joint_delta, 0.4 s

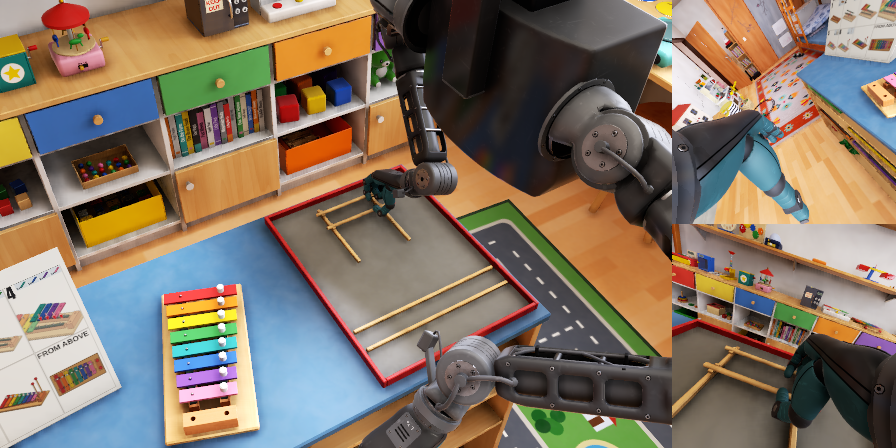R joints -42 45 -53 114 140 100 -4, 30 -329 29, 29 -17 -94, -5 -98 17, 9, tips 18 30 107, 18 64 108, 6 43 74, -10 40 67. L joints 33 83 -62 130 30 -52 67, 429 319 239, 0 0 -100, -100 0 0, 96, tips 15 12 123, 21 -106 124, 4 -106 125, -13 -107 122. Torso joints 509. Camera 716 664 1171, -36 -61 -71, -86 50 1

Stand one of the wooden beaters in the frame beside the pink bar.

R506490504483503493505501t500500500i500500500m500500500r500500500
